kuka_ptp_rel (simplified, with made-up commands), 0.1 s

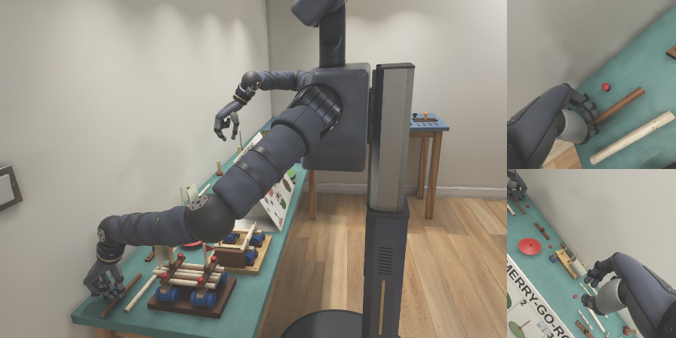R joints 92 59 -83 132 68 -71 51, 451 -150 313, 0 0 -100, 90 43 0, 18, tips 14 30 125, 24 63 125, 7 63 125, -10 40 66, -21 39 60. L joints 43 53 -57 71 60 -52 17, 573 417 17, -23 0 -97, -97 -2 23, 8, tips 15 -35 124, 23 -58 125, 7 -58 125, -10 -40 61, -21 -40 56. Torso joints 726. Base. Camera -65 1000 620, 33 -88 -33, -94 -32 -7

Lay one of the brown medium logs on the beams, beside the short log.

R: GRIP(18.2)
L: PTP_REL {A1 0.72, A2 -0.56, A3 0.24, A4 -2.42, A5 2.29, A6 0.15, A7 -4.86}
L: GRIP(0.0)
L: SET_little({little_x -0.3, little_y -0.8, little_z -1.8})
